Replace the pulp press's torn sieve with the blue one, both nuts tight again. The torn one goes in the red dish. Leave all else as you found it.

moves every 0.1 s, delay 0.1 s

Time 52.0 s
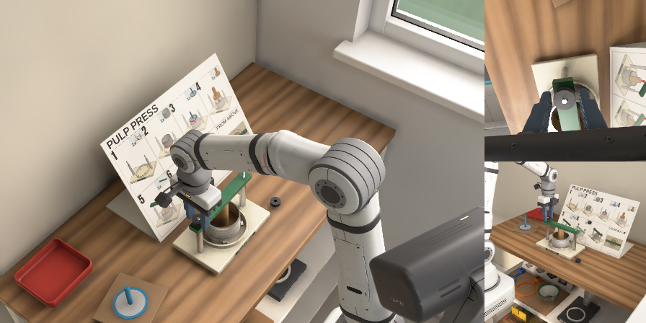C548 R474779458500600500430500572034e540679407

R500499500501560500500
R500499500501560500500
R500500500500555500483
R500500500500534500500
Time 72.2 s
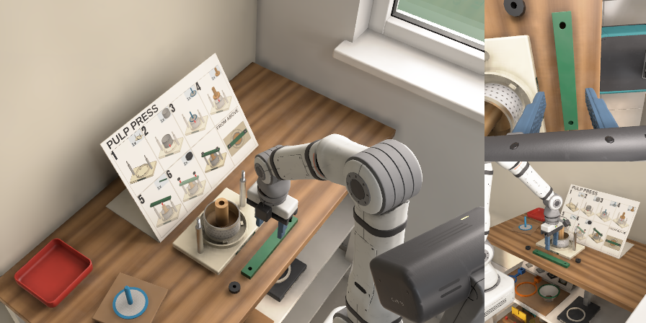C548 R516793465500600501581500441050e553677404

R473465510
R466472513
R461479515
R459485515
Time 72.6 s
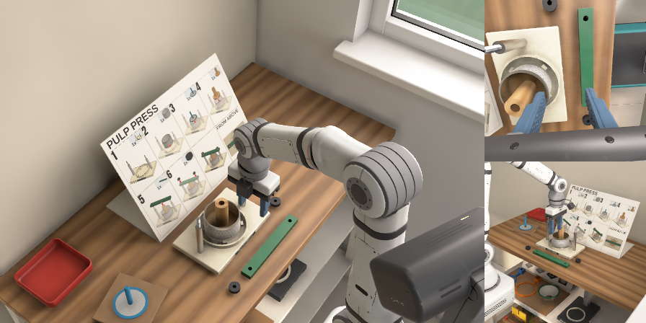C548 R504779469500600500581500441050e553676402

R459489515
R467498512
R481511507
R493514503
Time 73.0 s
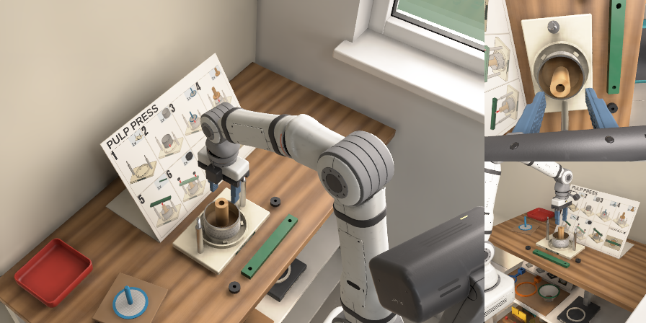C548 R488776475501600500581500442050e544679410

R498507501
hold
hold
hold
R500511500
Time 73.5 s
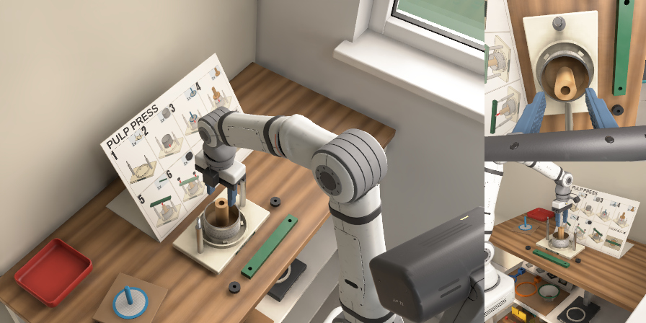C548 R487779476500600500581500441050e542680413

R500522500
R500526500
R501522500
R501513499
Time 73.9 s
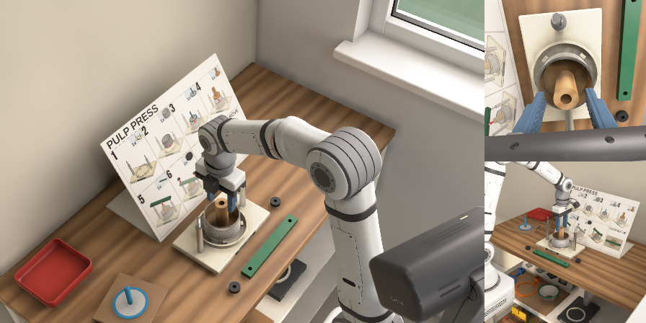C548 R487787476500600500581500441050e540681415

hold
hold
R500499500500500500472
hold
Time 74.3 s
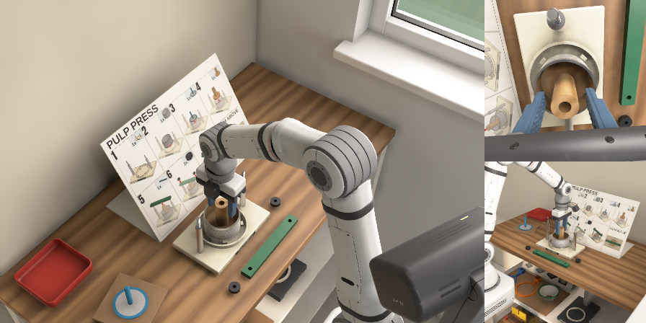C548 R487790476500600500581500441050e539682416

R500500500
hold
hold
hold
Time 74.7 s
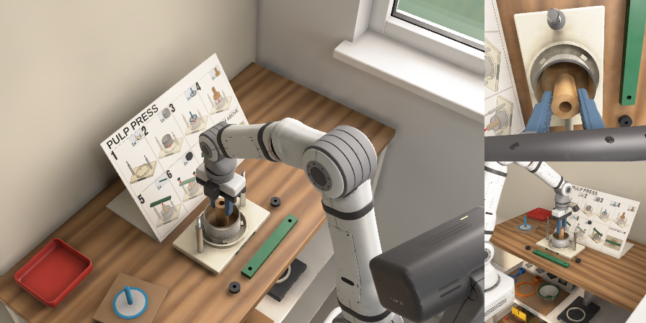C548 R487790476500600500581500441031e539682416

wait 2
R500489500
R500477500
R500470500
R500469500
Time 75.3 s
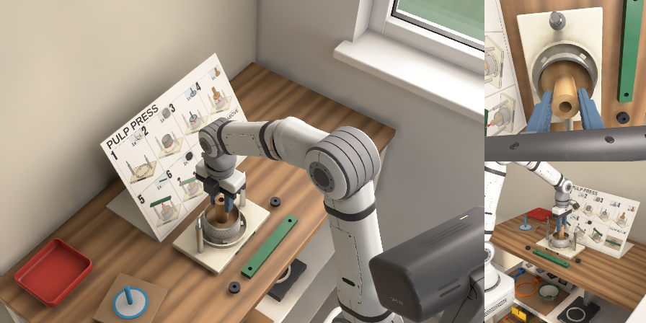C548 R487785476500600500581500441031e540681414

R500469501
R500469499
R502468491
R505470481
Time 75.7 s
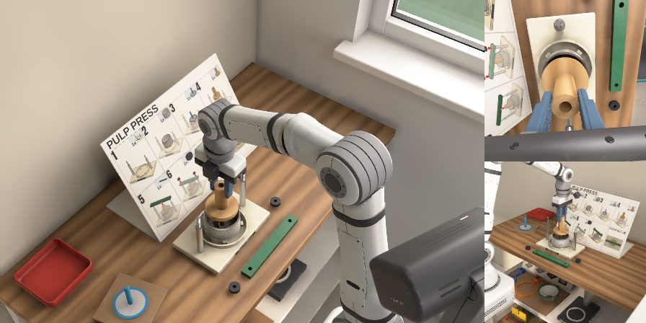C548 R487772476500600500581500441031e544679410

R508487468
R510507458
R507518453
R502520452
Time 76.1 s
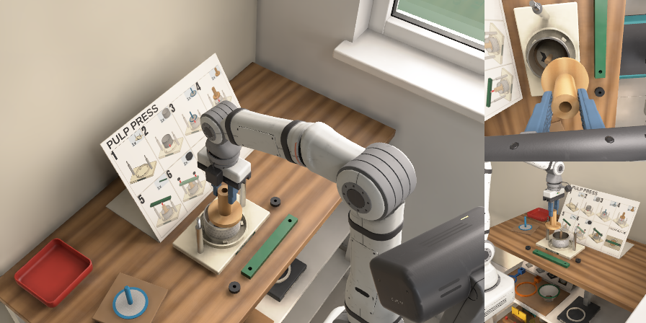C548 R490766463500600500581500442031e552676400

R492521454
R484520456
R476520459
R472521462
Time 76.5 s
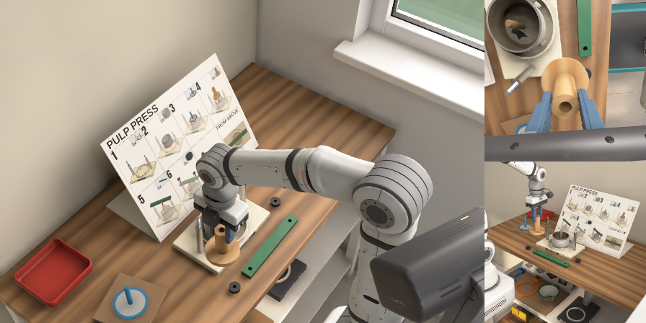C548 R487775442500600500581500441031e555676394

R474528470
R481534478
R490534488
R496529496
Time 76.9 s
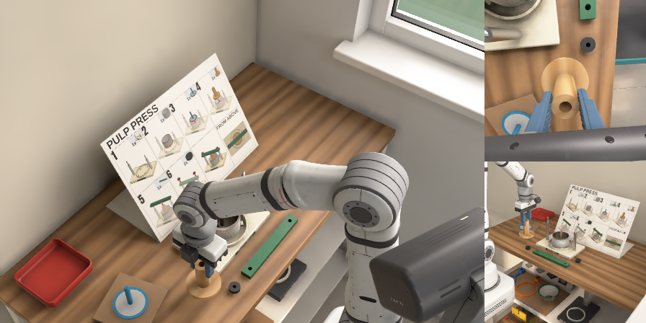C548 R477788429500600500581500441031e546677397

R500521500
R500513501
R500506501
R500502500
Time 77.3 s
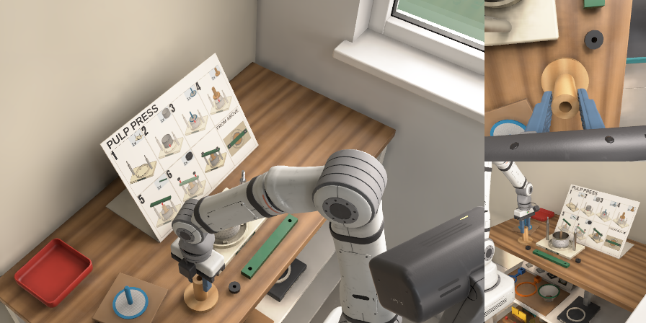C548 R476797428500600500581500441031e540678399

hold
hold
R500501500500500500516
hold
hold
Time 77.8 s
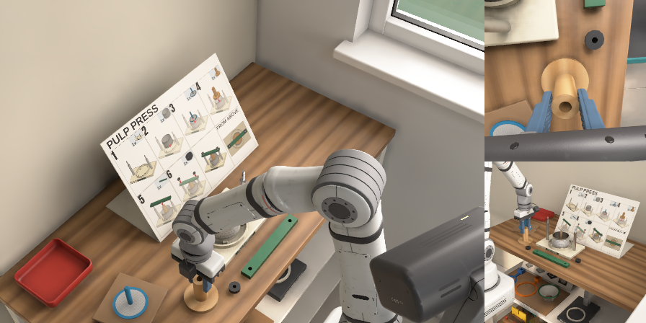C548 R476798428500600500581500441033e540678399

hold
hold
hold
R500494500
R500482500
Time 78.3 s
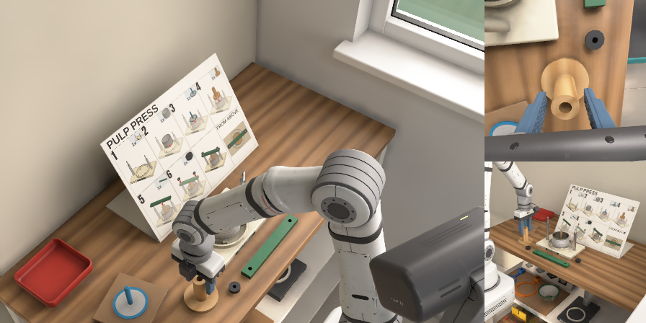C548 R476798428500600500581500441047e540678399

R502470502500500500485
R505462506
R511465515
R521475526
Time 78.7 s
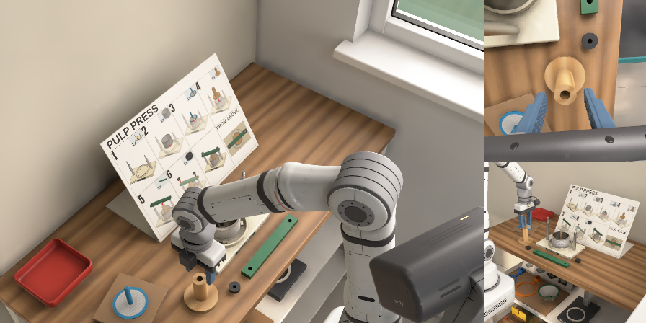C548 R477786429500600500581500441043e547677396

R526486534
R527492538
R522494541
R514494544
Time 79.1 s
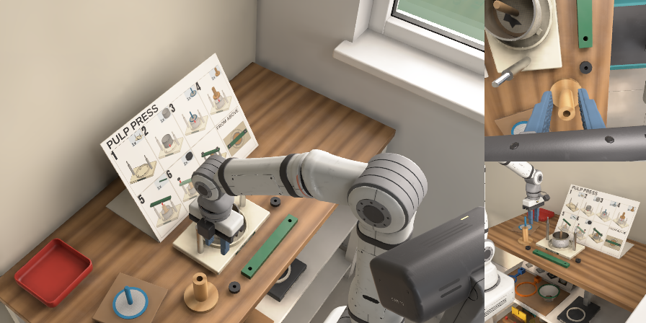C548 R487778442499600499581500441032e554676395

R504494547
R496495547
R492500545
R491509542
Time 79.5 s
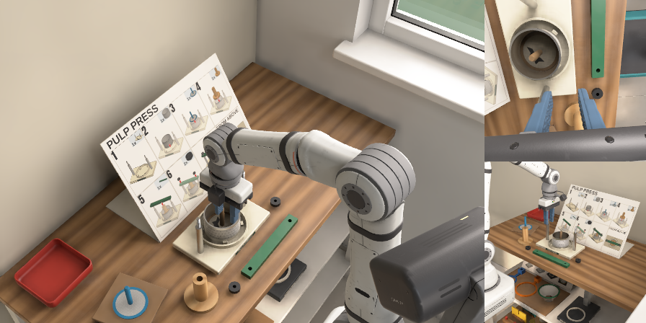C548 R490775462500600499581500441032e549677403

R492517532
R495522516
R498517504
R500508500
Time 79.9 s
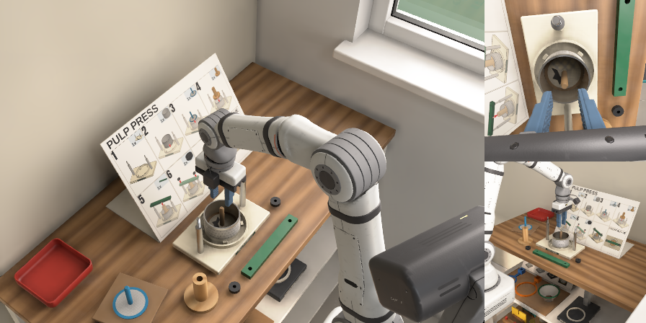C548 R487782476500600499581500442032e541680413

hold
hold
hold
R500512500
